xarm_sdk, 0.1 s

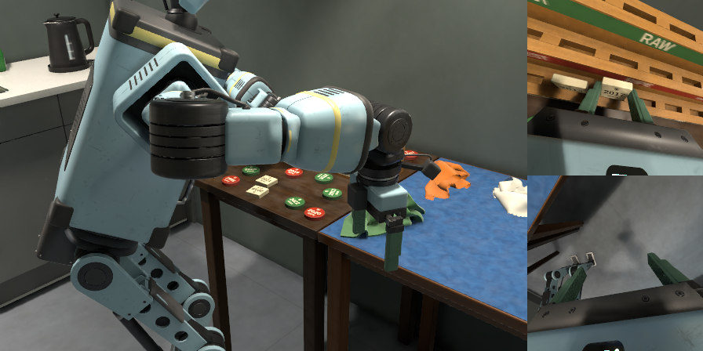R 335 -507 957, 0 0 -100, 0 -100 0, 110. L 504 285 822, 66 28 -70, 48 -87 11, 47. Base. Camera -29 -1198 1442, 23 88 -42, 96 -27 -4
right.set_servo_cartesian([335.4, -506.8, 956.8, -180.0, 0.0, 0.0])
right.set_gripper_position(850)
left.set_servo_cartesian([504.2, 285.4, 821.9, 171.0, -44.8, 35.5])
left.set_gripper_position(363)
base.move(0.0, 0.0, 0.0)

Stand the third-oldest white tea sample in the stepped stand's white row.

right.set_servo_cartesian([335.6, -506.9, 956.7, -180.0, 0.0, 0.0])
left.set_servo_cartesian([503.0, 282.5, 815.1, 175.1, -50.5, 33.5])
left.set_gripper_position(278)
base.move(0.0, 0.1, 0.0)
